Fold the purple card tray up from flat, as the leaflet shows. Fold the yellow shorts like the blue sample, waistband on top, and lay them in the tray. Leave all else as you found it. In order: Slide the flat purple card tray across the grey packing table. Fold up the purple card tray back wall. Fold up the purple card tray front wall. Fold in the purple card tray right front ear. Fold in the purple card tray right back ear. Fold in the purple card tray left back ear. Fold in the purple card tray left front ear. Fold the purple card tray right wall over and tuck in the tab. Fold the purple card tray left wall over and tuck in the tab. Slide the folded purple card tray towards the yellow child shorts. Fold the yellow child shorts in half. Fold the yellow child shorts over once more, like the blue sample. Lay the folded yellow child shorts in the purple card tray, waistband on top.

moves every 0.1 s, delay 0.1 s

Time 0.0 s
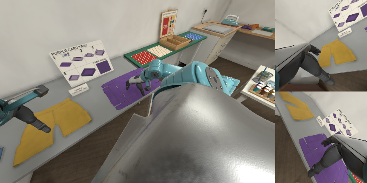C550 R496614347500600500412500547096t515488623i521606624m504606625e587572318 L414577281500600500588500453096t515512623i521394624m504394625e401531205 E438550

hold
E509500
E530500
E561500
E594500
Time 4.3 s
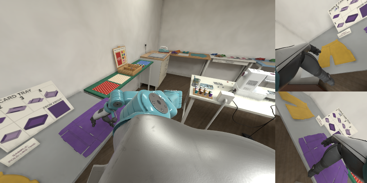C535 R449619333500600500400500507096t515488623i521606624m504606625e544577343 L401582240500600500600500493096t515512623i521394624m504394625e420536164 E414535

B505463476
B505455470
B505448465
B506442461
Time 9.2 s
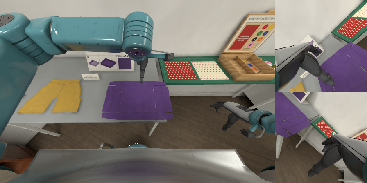C555 R600612290500600500500500600076t515488623i517605624m505553600e617570196 L504575331500600500500500400096t515512623i521394624m504394625e430529307 E500555

hold
Rm500499493
Ri499499500m500500495 Lm500501500
R497501502t500506501i499494501 L499503500500502500500t500494501i500506501m500506500
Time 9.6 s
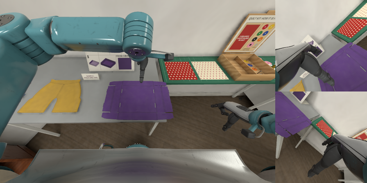C555 R600612290500600500500500600071t515488623i516605624m506543578e617570196 L504575331500600500500500400096t515512623i521394624m504394625e430529307 E500555

R493502505500499500500t500511501i500489501 L497508501500505500500t500489501i500511501m500512500
R487504509501497500500t500512501i500486498 L495514502500508500500t500489501i500512501m500512500
R482506513501496500500t500511499i500487493 L493519503500511500500t500488500i500512500m500512500
R479507515501496500500t500511493i500487485 L491524503500514500500t500498500i500501500m500501500
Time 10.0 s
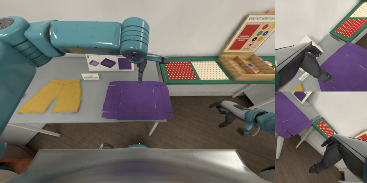C555 R596613293500600501497499600053t515499624i515591624m506543574e619572200 L502579332500600500491500400080t515501624i521406626m504406625e425533307 E500555

R477508517501496500500t500513486i501488485 L490526503500516500500t500489500i500506500m500503500
R476508518502496500500t500511484i500496492 L490527503500516500500t500497500i500502500m500503500
R476507518502495501500t500504491i501497496 L490527503500516500500t500495500i500504500m500505500
R475507517502495501500t500504494 L491527504500516499500i500501500m500501500e480511493
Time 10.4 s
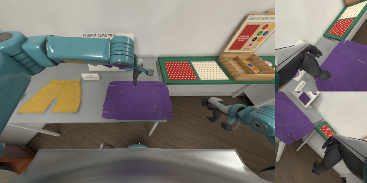C555 R588616299500600502492498600032t516513612i516578609m506543574e622574209 L499589333499600500471500404067t515493625i521412626m504410625e418538305 E500555

R475508517502495500500t499501500i500498499 L490527504500516499500t500487500i500508500m500503500e480511492
R475508516502495500500t501508498i501493498m500500497 L490526504500516500500t499500500i500502500
R474508513501496501500t500501500i500499500m500501500 L490527503500516500500t500494500i500504500m500504500
R473508507502496501500t501504498i501496499m500500499 L490527503500516500500t500506500i500497500m500501500
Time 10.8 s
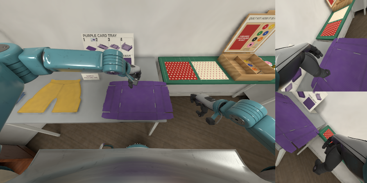C555 R576620307500600505484495599024t516519608i517573607m506544573e621580223 L494602335500600500447500415057t515488625i521417626m504414625e408545301 E500555

R471509502503496501500t500498499i499503501m500500502 L490527503500516500500
R470509499503496501500 L491527503500516500500
R470508498502496501500t500498500 L491527504500516500500
R470508498502496501500i500501500 L490527504499516500500
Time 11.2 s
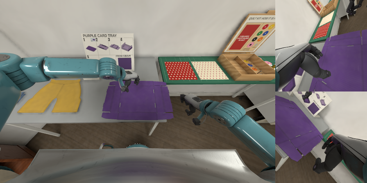C555 R565623308499600508479492597025t516519606i516575608m506544574e617587225 L491612336499600500430500428062t515491625i521414626m504414625e405548299 E500555

R470509498502497501500 L490527503499516499500e497502498
R470509497503497501500 L490526503500517499500
R470509497503496501500 L490526504501517500500
R471509498502496501500 L490527504500516500500
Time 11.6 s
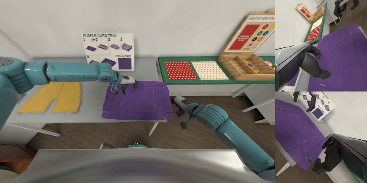C555 R552627308497599511474489596027t516518607i516576608m506544574e608595226 L487623337500600499415500447063t515492625i521414626m504414625e404550298 E500555

R471509498502497501500 L491527504500516500500
R471509498502497501500 L491526503501516500500
R473508498502497501500 L492524503501515500500
R478506498502497500500 L493520503500512500500
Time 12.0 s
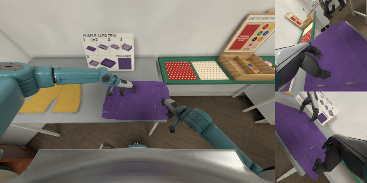C555 R539631307495599514470485594027t516518607i516576608m506544574e599602226 L483635339500600500405500468063t515492625i521414626m504414625e405555298 E500555

R483505499502497500500 L494515502500510500500
R489503499 L496510501500507500500
L499504500
hold
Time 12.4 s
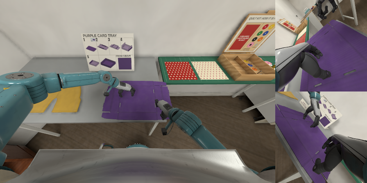C555 R532633306495599516466483593027t516518607i516576608m506544574e594605226 L480641340500600500402500483063t515492625i521414626m504414625e407562296 E500555

hold
R500501500
R497503499501500501500 L500501500
R494505497503500502500 L500502500
